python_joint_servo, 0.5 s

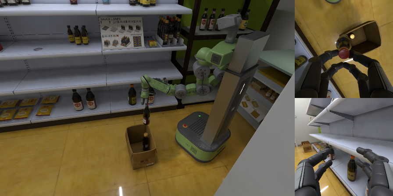R joints -51 9 9 74 84 32 -11, 571 231 617, 91 40 0, 40 -91 0, 64, tips 18 -40 147, 18 40 147, -18 40 147, -18 -40 146. L joints 44 -16 75 53 59 -147 -34, 378 489 578, 0 1 -100, -65 76 1, 21, tips 19 18 147, 18 -19 146, -18 -5 146, -18 4 146. Torso joints 377. Base. Camera -497 1189 1489, 61 -51 -60, -62 -78 3
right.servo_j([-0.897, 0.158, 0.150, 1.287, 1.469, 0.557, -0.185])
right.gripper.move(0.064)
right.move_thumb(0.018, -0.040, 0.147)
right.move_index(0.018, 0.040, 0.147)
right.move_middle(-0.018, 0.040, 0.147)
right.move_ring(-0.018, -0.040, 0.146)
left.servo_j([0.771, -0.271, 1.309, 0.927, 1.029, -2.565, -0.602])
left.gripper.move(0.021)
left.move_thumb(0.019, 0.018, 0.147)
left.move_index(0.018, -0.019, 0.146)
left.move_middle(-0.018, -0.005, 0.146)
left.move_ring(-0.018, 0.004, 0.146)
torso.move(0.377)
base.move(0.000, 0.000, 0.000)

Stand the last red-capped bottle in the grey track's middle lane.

right.servo_j([-0.897, 0.156, 0.150, 1.288, 1.468, 0.557, -0.185])
right.gripper.move(0.063)
right.move_ring(-0.018, -0.041, 0.146)
left.servo_j([0.504, -0.091, 1.393, 0.659, 1.037, -2.566, -0.304])
left.gripper.move(0.006)
left.move_thumb(0.018, -0.005, 0.136)
left.move_index(0.018, 0.013, 0.130)
left.move_middle(-0.018, 0.024, 0.127)
left.move_ring(-0.018, -0.025, 0.126)
